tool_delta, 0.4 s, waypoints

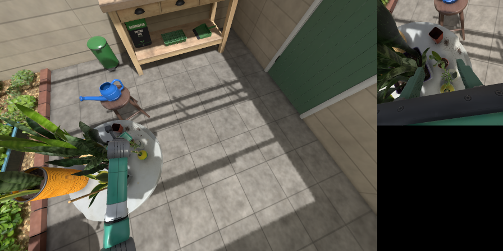R -378 673 186, -46 78 43, 68 0 73, 63. Camera 1522, 0 93 36, 100 0 0

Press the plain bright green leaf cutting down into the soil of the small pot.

R491539494515505484529
